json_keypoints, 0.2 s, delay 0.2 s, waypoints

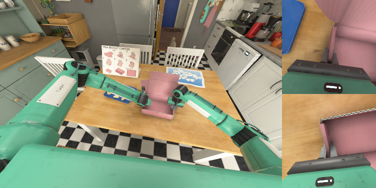R 566 -196 34, -1 0 -100, 13 99 0, 9. L 611 30 27, 50 -7 -86, -14 -99 0, 9. Base. Head 6 49. Camera 137 12 684, 65 7 -75, 11 -99 0
{"right": {"points": [566.6, -195.3, 154.4, 563.8, -210.1, 34.5, 567.6, -181.4, 34.3]}, "left": {"points": [551.2, 39.0, 130.1, 609.4, 16.2, 26.7, 613.4, 44.7, 26.6]}, "base": [0.0, 0.0, 0.000], "head": [0.109, 0.848]}

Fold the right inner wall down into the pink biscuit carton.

{"right": {"points": [564.7, -197.7, 154.2, 561.9, -211.4, 34.3, 565.7, -185.4, 34.2]}, "left": {"points": [550.2, 40.7, 130.4, 609.3, 19.7, 27.3, 612.9, 45.7, 27.4]}, "base": [12.9, 13.2, 0.000], "head": [0.106, 0.847]}
